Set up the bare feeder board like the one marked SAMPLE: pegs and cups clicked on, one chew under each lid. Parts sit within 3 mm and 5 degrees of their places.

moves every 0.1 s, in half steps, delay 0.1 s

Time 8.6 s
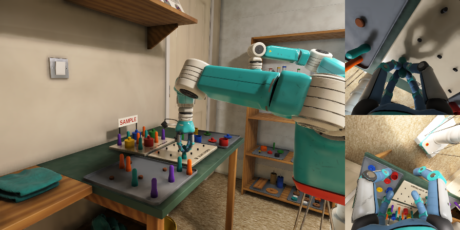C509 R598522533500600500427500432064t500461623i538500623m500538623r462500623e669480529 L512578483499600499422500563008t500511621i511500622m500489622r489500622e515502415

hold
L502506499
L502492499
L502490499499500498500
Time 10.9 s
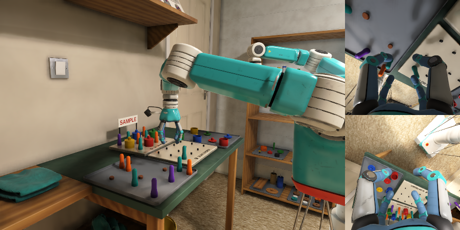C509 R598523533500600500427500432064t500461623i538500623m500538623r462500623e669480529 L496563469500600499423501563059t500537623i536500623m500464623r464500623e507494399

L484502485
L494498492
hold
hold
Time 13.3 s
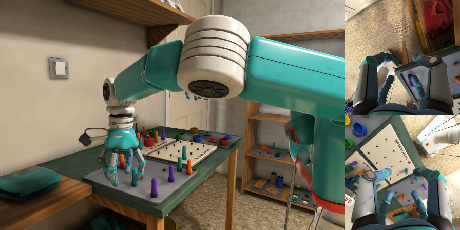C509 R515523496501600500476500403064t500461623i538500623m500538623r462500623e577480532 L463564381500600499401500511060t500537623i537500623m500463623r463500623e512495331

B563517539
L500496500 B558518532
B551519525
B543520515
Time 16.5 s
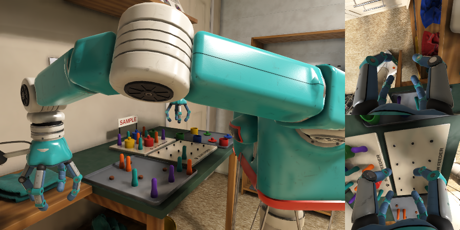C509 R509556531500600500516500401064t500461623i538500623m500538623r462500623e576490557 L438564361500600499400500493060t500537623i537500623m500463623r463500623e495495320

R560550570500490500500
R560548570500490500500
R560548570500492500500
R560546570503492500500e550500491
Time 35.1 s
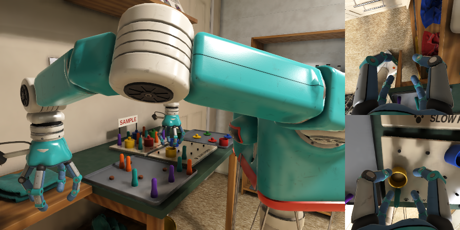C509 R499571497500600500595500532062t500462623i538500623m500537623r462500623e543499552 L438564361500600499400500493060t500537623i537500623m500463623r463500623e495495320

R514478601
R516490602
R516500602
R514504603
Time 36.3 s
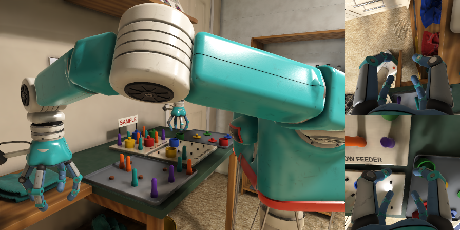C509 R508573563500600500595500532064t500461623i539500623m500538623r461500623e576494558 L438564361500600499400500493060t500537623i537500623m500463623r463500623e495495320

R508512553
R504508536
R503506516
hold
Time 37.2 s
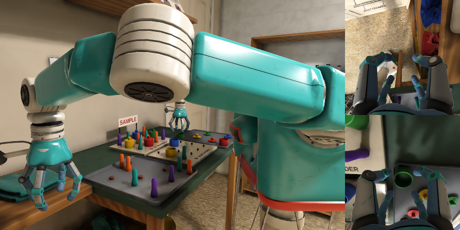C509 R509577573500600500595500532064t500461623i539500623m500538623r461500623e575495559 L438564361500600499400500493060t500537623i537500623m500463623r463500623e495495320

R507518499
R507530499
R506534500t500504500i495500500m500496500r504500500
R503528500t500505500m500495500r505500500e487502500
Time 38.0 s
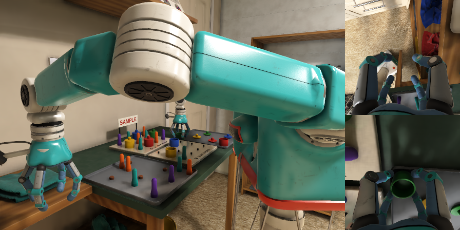C509 R510585573500600500595500532052t500468623i532500624m500533623r467500623e572497559 L438564361500600499400500493060t500537623i537500623m500463623r463500623e495495320

Rt500505500i494500500m500495500r506500500
Rt500505500i494500500m500495500r506500500
Rt500507498i489500496m500489497r511500497
Rt500522489i468500482m500468483r532500483
R502494499t500534477i454500462m500454464r546500463
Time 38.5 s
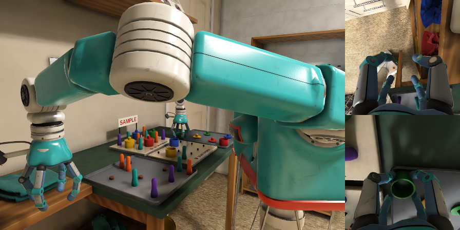C509 R510585573500600500595500532043t500472623i527500624m500529624r471500624e572497559 L438564361500600499400500493060t500537623i537500623m500463623r463500623e495495320

R502478499t500537473i452500456m500452457r549500456
R503462495t500536474i452500457m500452458r548500458
R515460469500504500500i453500458m500452459
R526466438500508500500t500535475
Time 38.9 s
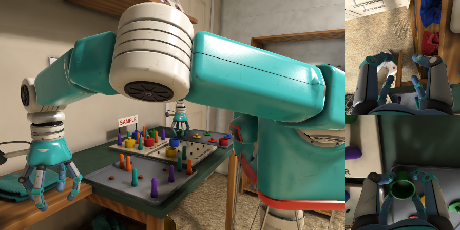C509 R511580572500600500595500531040t500474622i526500622m500527622r473500622e576495559 L438564361500600499400500493060t500537623i537500623m500463623r463500623e495495320

R535474421500514500500
R540478414500516500500
R540484411500516500500
R538486412500516500500
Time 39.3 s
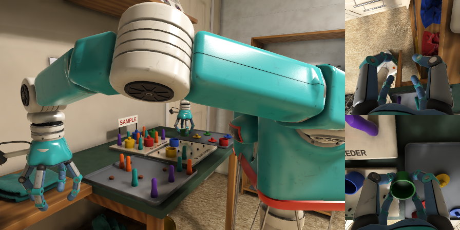C509 R518576555500600501598500522040t500474622i526500622m500527622r473500622e584491557 L438564361500600499400500493060t500537623i537500623m500463623r463500623e495495320

R535492423499518498500
R529496436497516500500
R521504456498514501500
R511508475500510500500
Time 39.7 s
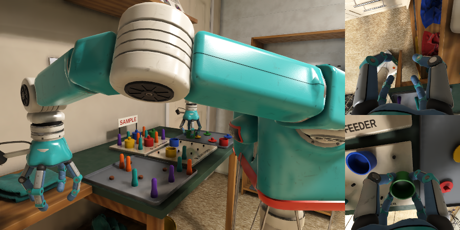C509 R524574541500600500599500511040t500474622i526500622m500527622r473500622e587489556 L438564361500600499400500493060t500537623i537500623m500463623r463500623e495495320

R505508490
R503506497
R502502499
hold
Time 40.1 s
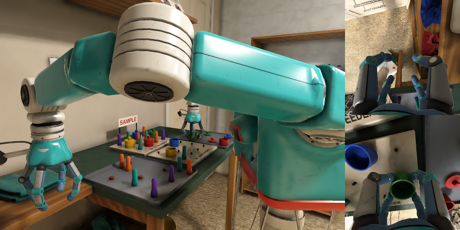C509 R525577537500600500600500507040t500474622i526500622m500527622r473500622e587489556 L438564361500600499400500493060t500537623i537500623m500463623r463500623e495495320

R500498500500502500500
hold
hold
R501504502
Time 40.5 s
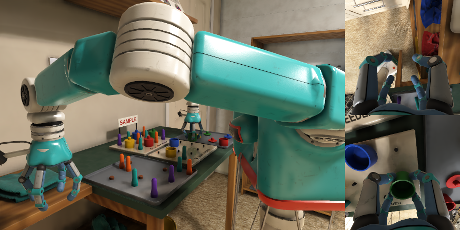C509 R525577537500600500600500506040t500474622i526500622m500527622r473500622e586489556 L438564361500600499400500493060t500537623i537500623m500463623r463500623e495495320

R498510501
R498514501
R500512500
R502512499
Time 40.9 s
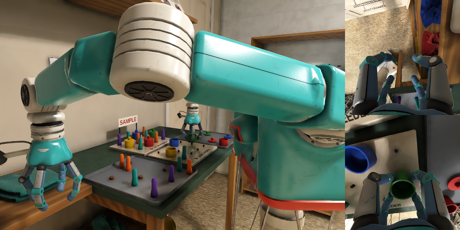C509 R525579538500600500600500506040t500474622i526500622m500527622r473500622e585490557 L438564361500600499400500493060t500537623i537500623m500463623r463500623e495495320

R502514499
R500516500
R501516502
R501518502
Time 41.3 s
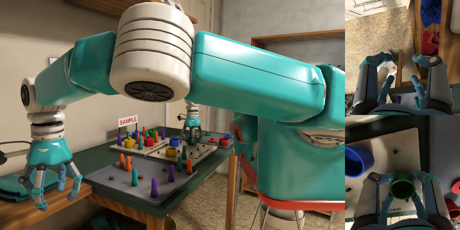C509 R525582537500600500600500506040t500474622i526500622m500527622r473500622e583491557 L438564361500600499400500493060t500537623i537500623m500463623r463500623e495495320

R501524502
R501528502
R501530502i453500459r547500460
R501532502
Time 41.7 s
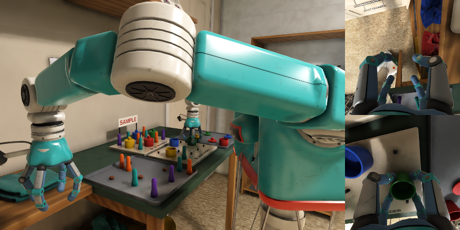C509 R525583537500600501600500506040t500474621i526500622m500527622r473500621e583491558 L438564361500600500400500493060t500537623i537500623m500463623r463500623e495495320

hold
hold
R498502504500500500500
hold
hold
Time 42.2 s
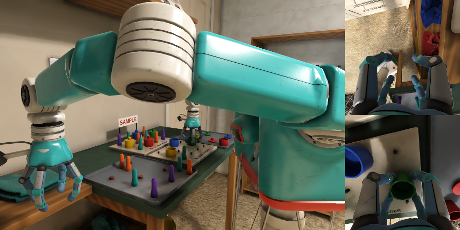C509 R525583538500600501600500506040t500474621i526500622m500527622r473500622e583491557 L438565361500600499400500493060t500537623i537500623m500463623r463500623e495495320

hold
hold
R498502501
R500500503
R500498503
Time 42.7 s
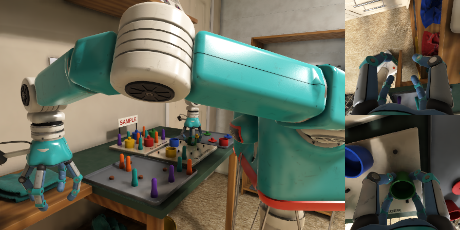C509 R525583538500600501600500506040t500474621i526500622m500527622r473500622e583491557 L438564361500600500400500493060t500537623i537500623m500463623r463500623e495495320

R501498502
R501496502500500500500
hold
R500490500497500500500
R501482502
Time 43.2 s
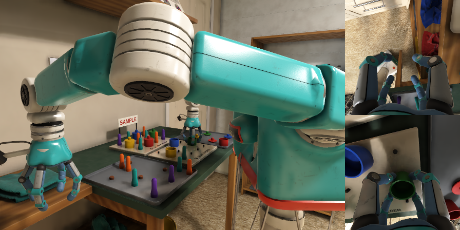C509 R525582538500600500600500506040t500474621i526500622m500527622r473500622e583491557 L438564361500600499400500493060t500537623i537500623m500463623r463500623e495495320

R501474502
R500468500
R501470502
R501476502 L503498500
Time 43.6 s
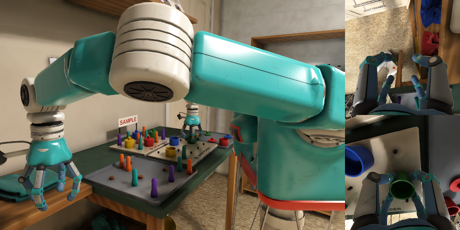C509 R525579537501600500600499506040t500474621i526500622m500527622r472500622e585490557 L437564361500600499400500493060t500537623i537500623m500463623r463500623e495495320

R501480502
hold
hold
hold
R503486500497500505500
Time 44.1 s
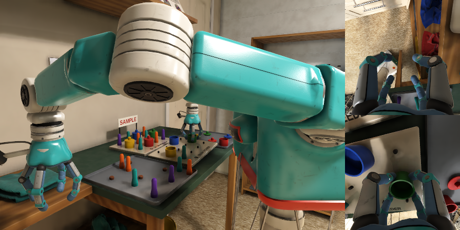C509 R525578537501600500600499506040t500474622i526500622m500527622r472500623e585490557 L437564361500600499400500493060t500537623i537500623m500463623r463500623e495495320

R503488497495500507500m500453460r548500458
R503492497
R502498499
R500502497
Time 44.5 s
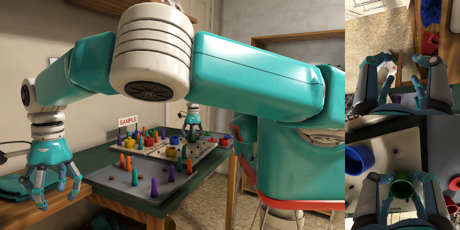C509 R525579537500600499600501506040t500474622i526500622m500527622r472500623e586490557 L438564361500600499400500493060t500537623i537500623m500463623r463500623e495495320

R500506497
R502508496
R500508494
hold
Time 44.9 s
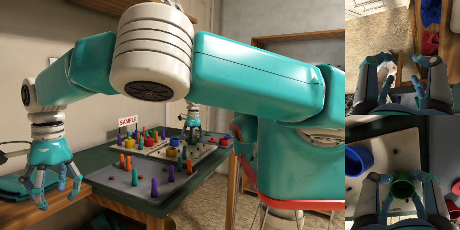C509 R525582538499600499600501506040t500474621i526500622m500527622r473500622e584490557 L438564361500600499400500493060t500537623i537500623m500463623r463500623e495495320

R500504494
R500510494
R500514494498500501500
hold
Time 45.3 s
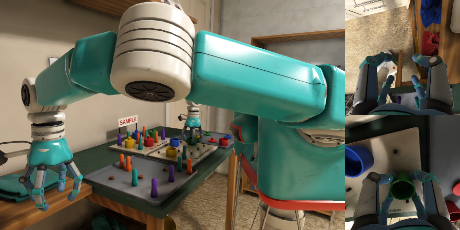C509 R525583538498600499600502506040t500474621i526500622m500527622r473500622e584490557 L438564361500600500400500493060t500537623i537500623m500463623r463500623e495495320

R500514494r547500460
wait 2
R502492499
R501476502
R501474502
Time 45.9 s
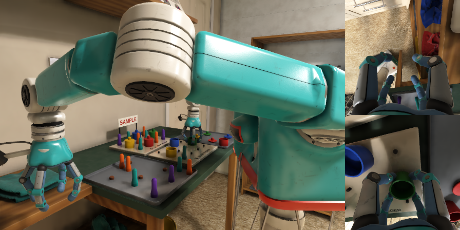C509 R525582538499600498600501506040t500474621i526500622m500527622r473500622e585490557 L438565361500600499400500493060t500537623i537500623m500463623r463500623e495495320

R503476500500500503500
hold
R501488502
hold
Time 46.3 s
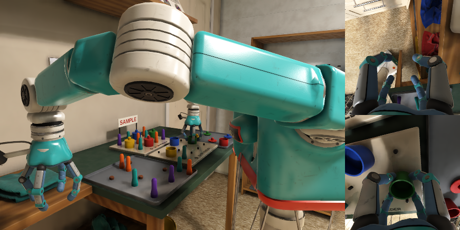C509 R525581538499600498600501506040t500474622i526500622m500527622r472500622e586490557 L437564361500600499400500493060t500537623i537500623m500463623r463500623e495495320

R501482502
R501476502
R503474503r548500458
R504474502
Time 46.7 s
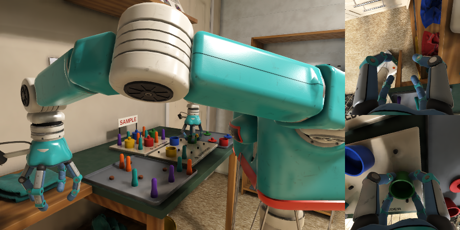C509 R525579538499600498600501506040t500474622i526500622m500527622r472500623e586489556 L437564361500600499400500493060t500537623i537500623m500463623r463500623e495495320

R504474502
R501474502
R501476502
R501478502i454500461m500453461r548500457
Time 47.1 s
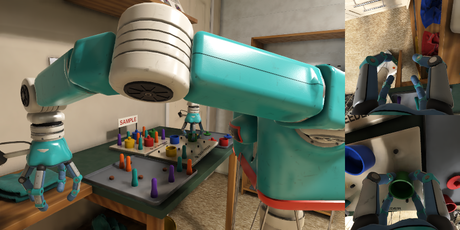C509 R525577538499600499600501506040t500474622i525500621m500527622r472500623e587489556 L437564361500600499400500493060t500537623i537500623m500463623r463500623e495495320

R501480502
hold
hold
hold
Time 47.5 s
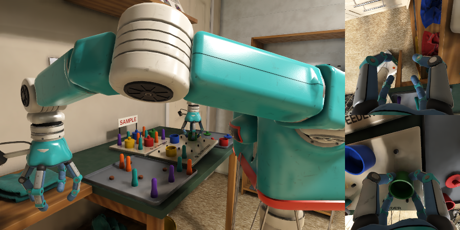C509 R525576538500600499600500506040t500473622i525500621m500527622r472500623e588488556 L437564361500600499400500493060t500537623i537500623m500463623r463500623e495495320

R503492503
R503500503
R501504502
R500504500
R500506500
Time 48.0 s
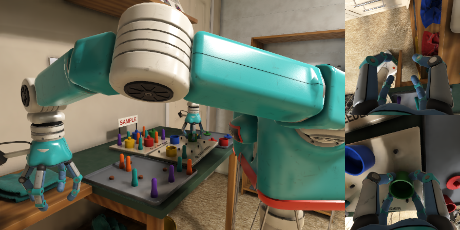C509 R526578538500600499600501506040t500474622i525500622m500527622r472500623e587489556 L438564361500600499400500493060t500537623i537500623m500463623r463500623e495495320

R502506499
R500504497
R500502497
R502500496
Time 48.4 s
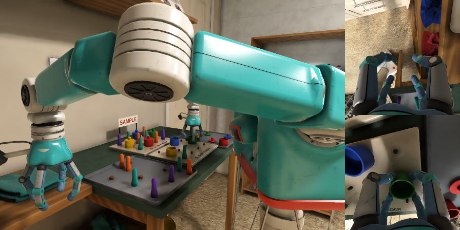C509 R526582539499600498600501506040t500474622i526500622m500527622r473500623e585490557 L438564361500600499400500493060t500537623i537500623m500463623r463500623e495495320

R500500494
R500500494
R500502494
R500506494
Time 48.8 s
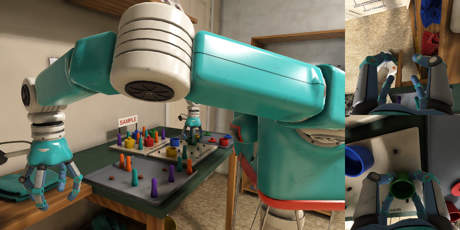C509 R526582539498600498600502506040t500474622i526500622m500527622r473500622e585490557 L438564361500600499400500493060t500537623i537500623m500463623r463500623e495495320

R500508494
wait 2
R500502494
R500506494t500529483i460499473m499460474r540499472
R500504494t500511496i484500494m500484494r517500494
Rt500499500i500500501m500500501r500500501
Rt500498500i501500500m500501500r498500500
Rt500497500i502500500m500502500r497500500
